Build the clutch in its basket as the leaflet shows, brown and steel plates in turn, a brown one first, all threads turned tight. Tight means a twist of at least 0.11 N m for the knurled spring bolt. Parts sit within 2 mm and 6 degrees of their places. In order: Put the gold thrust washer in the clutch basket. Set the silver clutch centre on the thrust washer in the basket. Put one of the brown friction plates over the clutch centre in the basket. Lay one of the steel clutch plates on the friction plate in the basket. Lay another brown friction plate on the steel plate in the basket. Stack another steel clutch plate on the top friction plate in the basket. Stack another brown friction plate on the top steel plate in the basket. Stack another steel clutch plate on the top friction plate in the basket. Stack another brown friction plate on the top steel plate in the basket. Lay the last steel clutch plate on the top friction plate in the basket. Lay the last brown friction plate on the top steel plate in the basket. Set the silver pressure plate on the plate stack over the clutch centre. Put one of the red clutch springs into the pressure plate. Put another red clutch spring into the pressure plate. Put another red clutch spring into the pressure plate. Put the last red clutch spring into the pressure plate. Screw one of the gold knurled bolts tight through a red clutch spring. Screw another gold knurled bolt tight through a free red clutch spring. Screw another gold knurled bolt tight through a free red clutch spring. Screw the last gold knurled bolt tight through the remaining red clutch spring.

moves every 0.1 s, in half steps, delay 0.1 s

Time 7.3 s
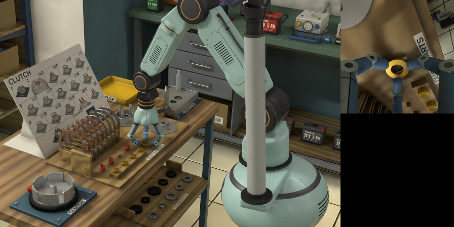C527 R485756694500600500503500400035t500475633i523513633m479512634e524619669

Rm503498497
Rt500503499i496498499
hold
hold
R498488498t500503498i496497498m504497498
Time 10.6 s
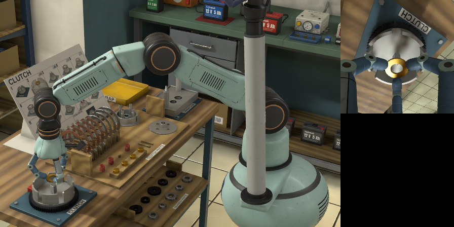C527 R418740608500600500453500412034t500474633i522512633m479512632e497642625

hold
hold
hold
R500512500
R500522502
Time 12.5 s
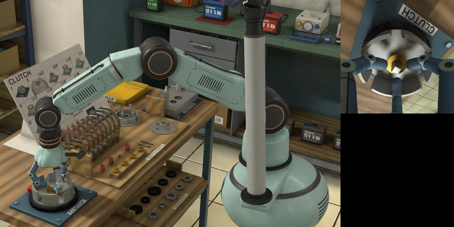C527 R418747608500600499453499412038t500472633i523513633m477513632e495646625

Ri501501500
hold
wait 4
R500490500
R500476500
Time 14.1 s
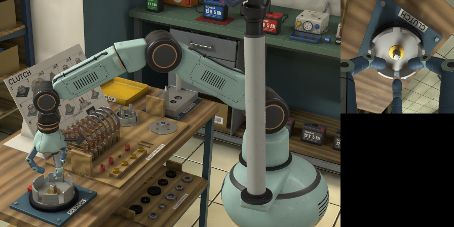C527 R418734608500600499453499412042t500471633i525514633m475514632e498640626

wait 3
Rt500494505i506504506m495503506
Rt500478513i520512514m481511514
Rt500463514i531518514m469518514
Rt500456507i535520508m465520508
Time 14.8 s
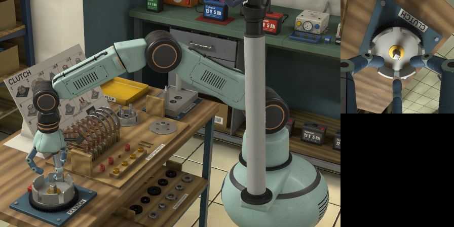C527 R418734608501600499453499412070t500456643i538522644m463521643e498640626

Rt500471501m476514502
Rt500484498i516509498m484510498
hold
hold
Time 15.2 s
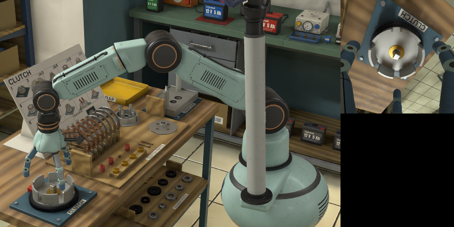C527 R418734608501600499453499412142t500419647i569539648m431540647e498640626

R505490512t500506500i496498499m505497499
R510476529t500514500i490495500m510494500
R518460553t500513500i490495500m510494500
R527452574t500509500i491495500m510494500
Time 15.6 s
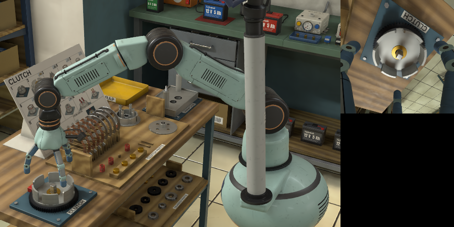C527 R420731613500600499453499412129t500428647i563537647m437536647e500636629

R532452590t500505500i491494500m510494500
R536460597t500504500i491494500m509495500
R535470599t500505500i497498500m504498500
R535480601t500507500i497498500m502499500
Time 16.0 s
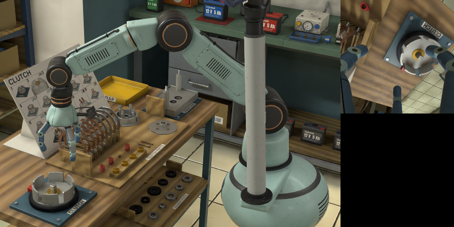C527 R427721633500600499453499412107t500436647i552530647m448530647e509625639

R535486603t500499500i496498500m505497500
R537490605t500500499i498499500m501499500
R537494605t500498500
R537496603t500505500i495497500m504497500
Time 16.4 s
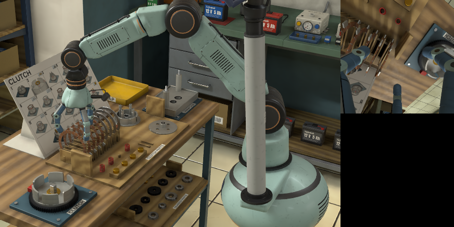C527 R435719655500600498453499412101t500438647i550529647m451528647e515620649

R535498603502500500500t500504500i500500499m499501500
R535502603t500505500i496498500m503498500
R537504605t500501500i503502500m497502500
R537506605
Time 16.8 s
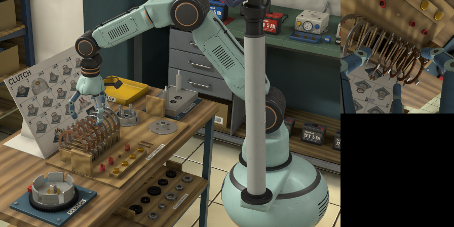C527 R443719678500600499453499412095t500443647i547527647m452527647e519619657

R537510605t500499500
R537512603
R537514605
R537518605
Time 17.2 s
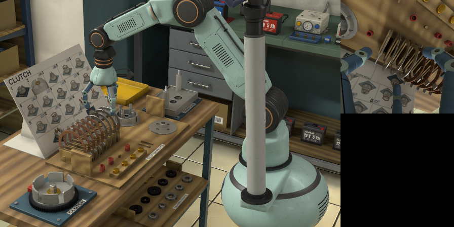C527 R451721701500600499453499412100t500442647i550529647m450529647e521621667

R535522603
R535528601
R533534598
R532542594
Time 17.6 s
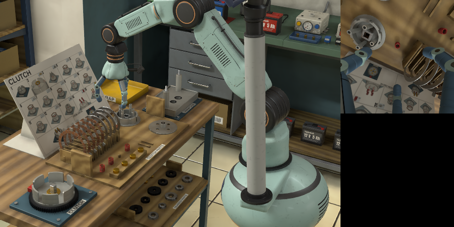C527 R459726723500600499453499412100t500442647i550529647m450529647e521626678

R528556582504500500500
R524568566
R513560541
R505544518
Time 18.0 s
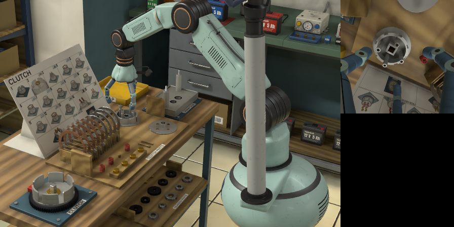C527 R464739739500600499453500412100t500442647i550529647m450529647e520635687

R502524504
hold
R500500500
R500500500
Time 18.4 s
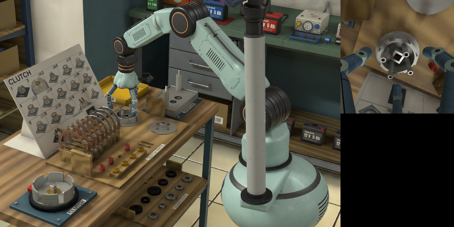C527 R465743741500600500453500412100t500442647i550529647m450529647e519637688

hold
hold
R500510500
R500520500
R500528498
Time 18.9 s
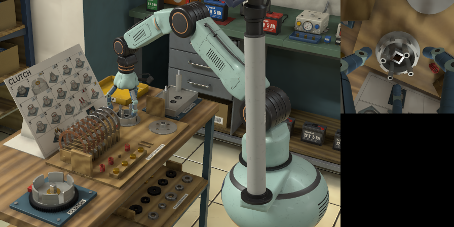C527 R465745741500600500453500412100t500442647i550529647m450529647e519638689

R500532498
R500528500
R500520500
R500512500
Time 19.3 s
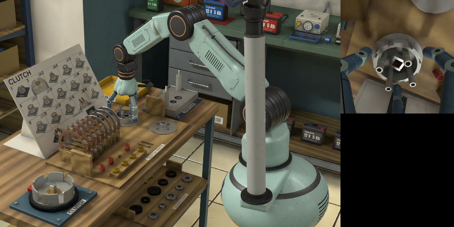C527 R465751741500600500453500412100t500442647i550529647m450529647e518640690

hold
hold
Rt500507500i495497500m505497500
Rt500513500i490494500m510494500
Ri490494500m510494500
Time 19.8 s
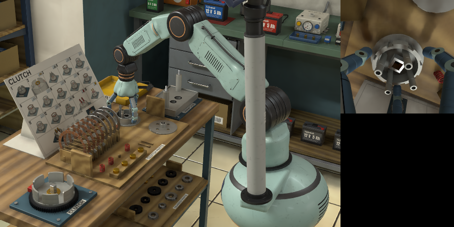C527 R465751741500600500453500412094t500446647i548528647m452528647e517640690

Rt500499500i497498500m503498500
Rt500510498i483490497m516491497
Rt500523495i469482491m531482491
Rt500530492i462479486m538479486
Ri463479487
Rt500527494i464480488m536480488
Rt500525494i465481488m534480488
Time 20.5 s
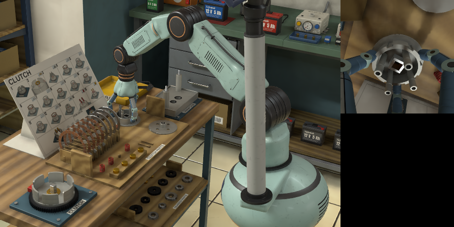C527 R465752741500600500453500412081t500452646i542524646m458524646e517641690

Rt500524495i467481490m533481490
Rt500523495i468482490m532482490
hold
Rt500522496i469482491m531482491
R502498500
hold
R500498500
Rt500524495i468482490m532482490
hold
R500490498
R498474496
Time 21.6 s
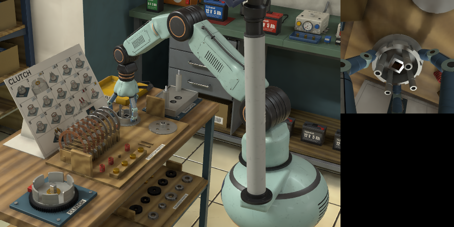C527 R465751741500600500453500412081t500452646i543524646m458524646e518640690

R495452484
R488426467
R483410453498500498500
R482406443
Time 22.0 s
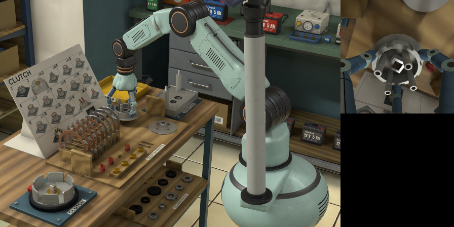C527 R463739736500600500453500412081t500452646i543524646m458524646e520632683

R478412434
R475424424500500500500
R470436414
R466448407
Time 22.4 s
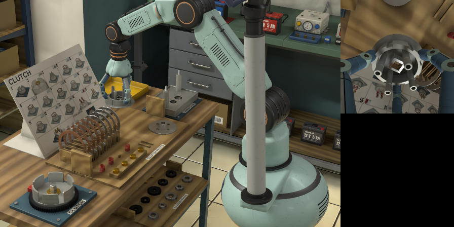C527 R458721720500600500453500412081t500452646i543524646m458524646e523622672

R466458404
R465464397
R465470397
R465476399
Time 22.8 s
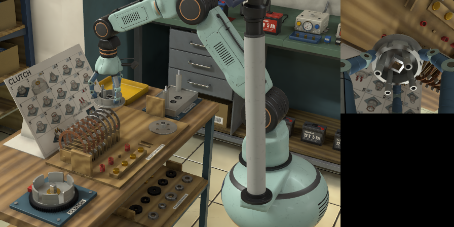C527 R450712699500600501453501412081t500452646i543524646m458524646e523617662

R463482395
R463488397
R461492395
R461496393
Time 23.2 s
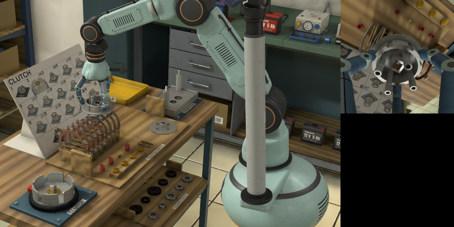C527 R442709676500600501453501412081t500452646i543524646m458524646e521616653

R463498393
R463502393
R463508395
R463512395
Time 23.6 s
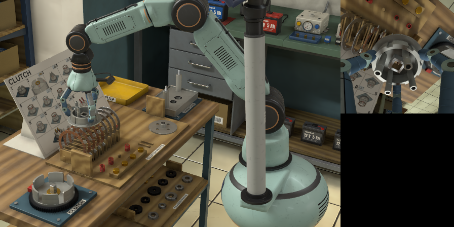C527 R434709653501600501453501412081t500452646i543524646m458524646e515619645

R463516397
R463520399
R463528397
R465534399
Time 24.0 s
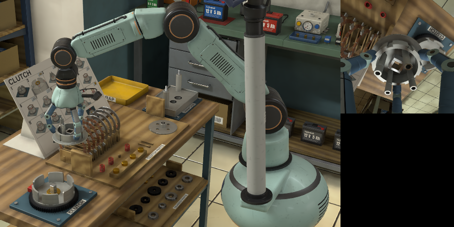C527 R426713630501600501453501412081t500452646i543524646m458524646e508626635

R468544410
R473556422
R480564443
R488564465
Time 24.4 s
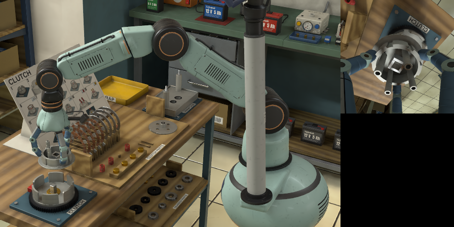C527 R419724612501600501453501412081t500452646i543524646m458524646e500637627

R493552487
R498536498
R500522500
hold
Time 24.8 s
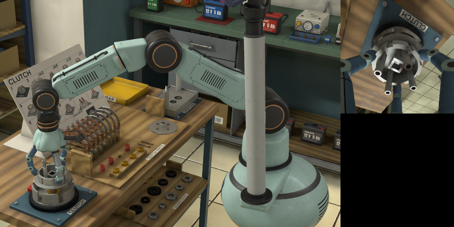C527 R418735609501600500453501412081t500452646i543524646m458524646e498641625

R500502500500500502500
hold
hold
hold
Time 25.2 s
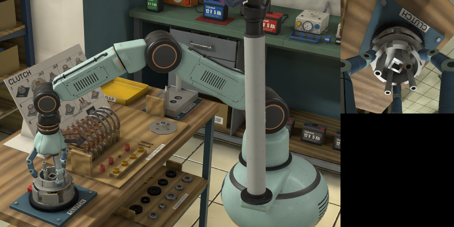C527 R418735609500600500453500412081t500452646i543524646m458524646e498641625

R500506500
R500512498
R500518500502502500500
R500518500
R500516500500500500500
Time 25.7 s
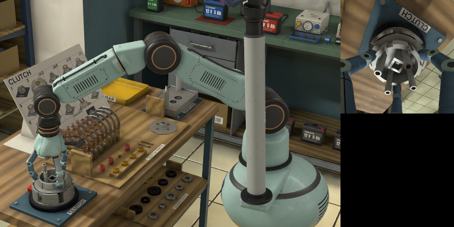C527 R418739609500600501452501412081t500452646i543524646m458524646e497642625

R500512500
R500508500
hold
hold
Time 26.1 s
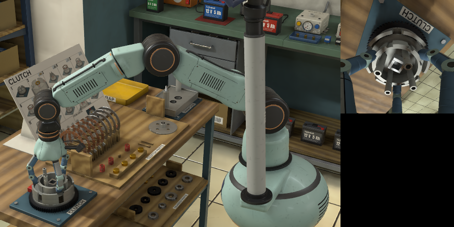C527 R418741609500600501452501412081t500452646i543524646m458524646e496643625

hold
R500504500
R500512500
R500516500
R500516500t500517497i476487494m524486494
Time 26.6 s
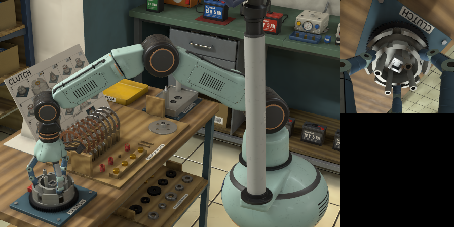C527 R418743609500600501452501412081t500452646i543524646m458524646e496644625

Rt500506499i491495499m508495499
Rt500499500i501501500m499501500
Rt500497500i502502500m497502500
Ri502501500
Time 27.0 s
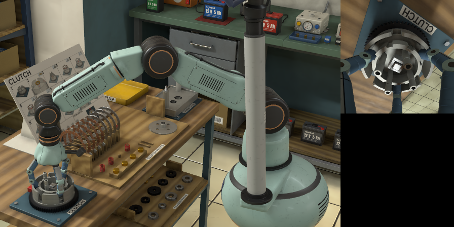C527 R418745609500600501452501412087t500448646i545525646m456525646e495645625

hold
Ri501501500
hold
Ri501501500m498500500
hold
Ri502501500
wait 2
R500486500
R500470500i501501500m498501500
R502450504i501501500m498500500
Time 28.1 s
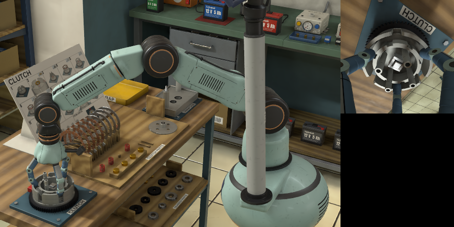C527 R418741609500600501452501412089t500448646i546526646m454526646e496643625

R503440510t500506500i495498500m505497500
R508436531t500512500i489495500m511495500
R514442553t500512500i489494500m511495500
R521448576t500512500i490494500m511495500
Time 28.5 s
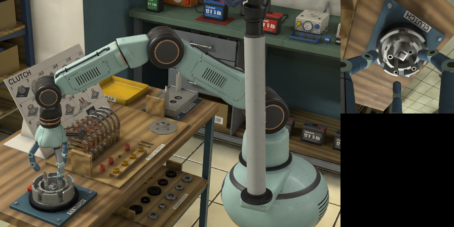C527 R420728615500600501452500412070t500459646i538522647m462522647e501635629

R524458588t500512500i490494500m510494500
R524468592t500512500i490494500m510494500
R526472594t500512500i490494500m510494500
R525476598t500512500i490494500m510494500
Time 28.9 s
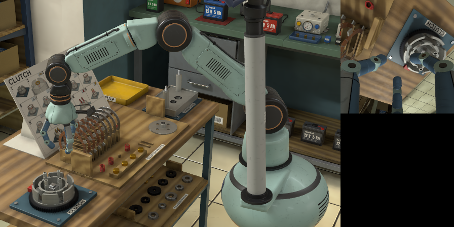C527 R425721634500600500452500412042t500473646i527515647m474515647e507627638

R525478598t500510500i489494500m510494500
R526482596t500505500i490495500m509495500
R528486596t500503500i495497500m505497500
R527488598t500502500i497498499m503498499
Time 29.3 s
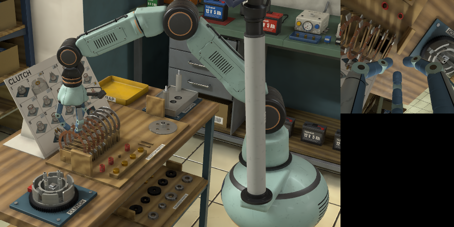C527 R431716656499600500452500412020t500483647i516509647m484509647e512622647

R526490596t500509497i491495495m509495495
R524494592t500501500i499499500m501499500
R522500584t500498501
R516506561500498498500
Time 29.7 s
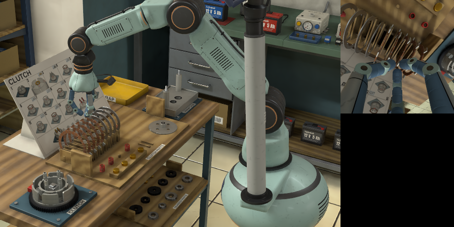C527 R436715676500600500452500412013t500486646i513507646m487507646e515621655

R510510535
R503510514500500500500
R502504506
hold
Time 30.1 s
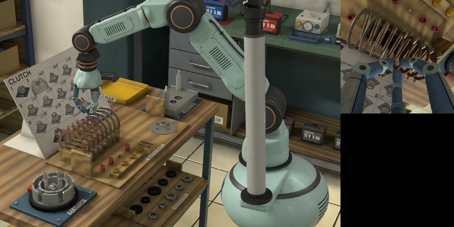C527 R437717681500600500453500412016t500484647i514508647m486508646e515622657

R500500500
hold
hold
R498510500
R498522502
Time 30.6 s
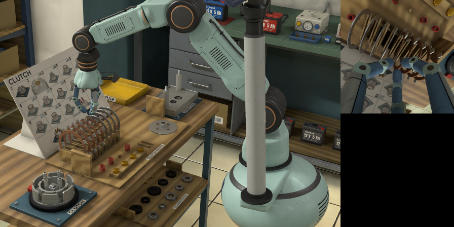C527 R437717681500600500453500412016t500484647i514508647m486508647e515622657

R498530502
R496532502
R498530500
R500524500
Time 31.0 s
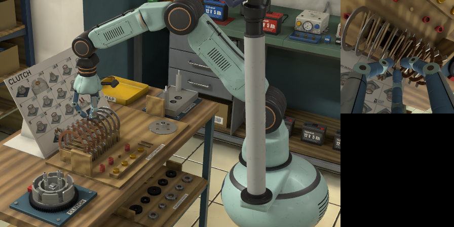C527 R437723681500600500453500412016t500484647i514508647m486508647e513625658

R500512500
R500504500
hold
Rt500506500i496498500m504498500
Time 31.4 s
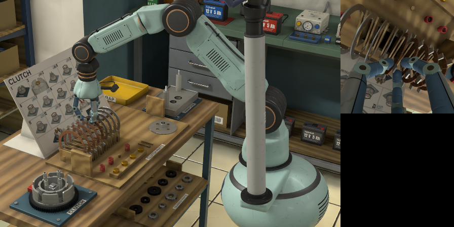C527 R437726681500600500453500412016t500484647i514508647m486508647e512625658

hold
Rt500506500i495498500m505498500
Rt500506500i495497500m505497500
Rt500501500i495497500m505497500
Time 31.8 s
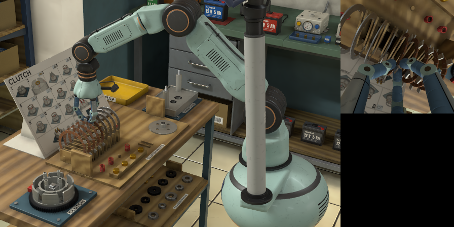C527 R437726681500600500453500412006t500490648i510506647m490506647e512625658

Rt500500499i495496499m500500499
Rt500504498i497498498m502498498
Rt500509496i495496496m506496496
Rt500512495i492494494m510493495
Rt500512494i489492492m512492493
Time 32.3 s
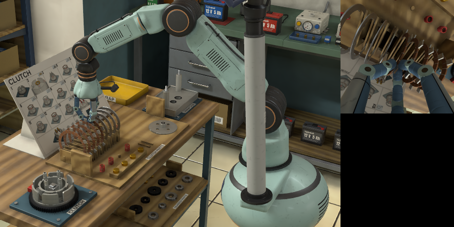C527 R437726681500600500453500412002t500491647i507505647m493506646e512625658

Ri490492493
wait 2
R500484500
R500464500
R502442498
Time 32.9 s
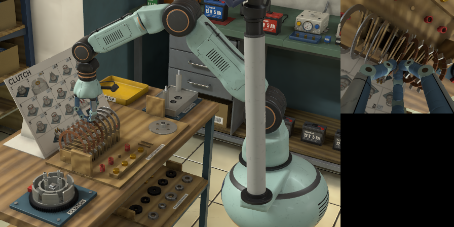C527 R437724681500600500453500412001t500491647i506505646m494505646e513624658

R500428496502498500500
R499416486510494501500
R498410474516490499500
R494404464522488499500
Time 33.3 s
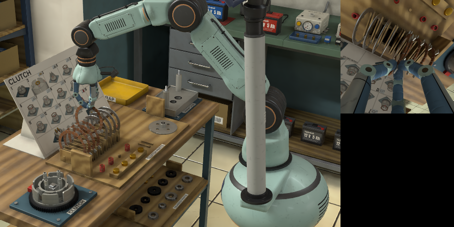C527 R437707679499600505456504411001t500491647i506505646m494505646e518618654

R493406455526486502500
R492416437530482502500
R491430421532482500500
R488452407532482500500
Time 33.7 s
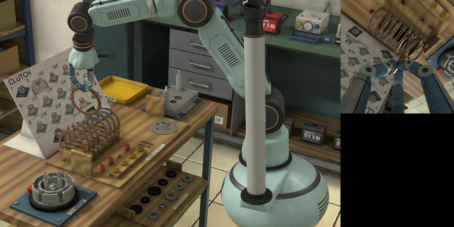C527 R435688668497597524466522408001t500491647i506505646m494505646e523613644

R485472397532482500500
R485492395530482500500
R483508393530482500500
R485522395530482500500
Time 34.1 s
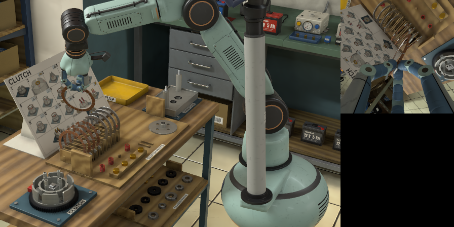C527 R432683647492589546479543412001t500491647i506505646m494505646e521614631

R485532395532480500500
R487542397532480502500
R487550403530482502500
R488558413530482502500
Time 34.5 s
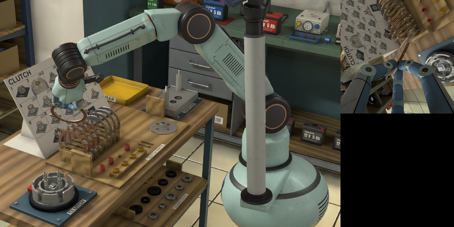C527 R429690625483575563490563423001t500491647i506505646m494505646e516621617

R489562421532480500500
R491566427532480500500
R492568437532480502500
R493570449532480502500
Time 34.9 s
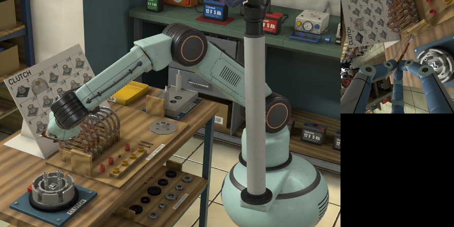C527 R426703608473559576500579439001t500491647i506505646m494505646e510633602

R497568460530482502500
R498570468532480502500
R498568478532480502500
R499566484532480500500
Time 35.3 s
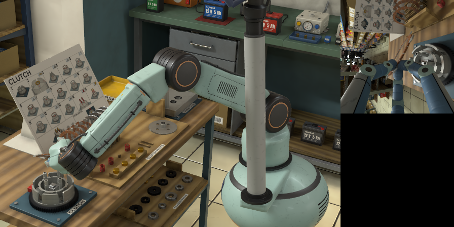C527 R425718600460539583507592460001t500491647i506505646m494505646e506646592

R501564490530482500500
R500552494524484502500
R500536498518488501500
R500518500510494501500
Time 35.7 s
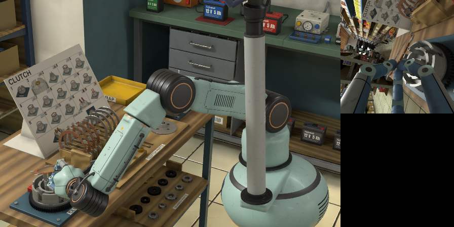C527 R425729598450522584510598480001t500491647i506505646m494505646e504656588

R500508500504498500500
hold
hold
hold
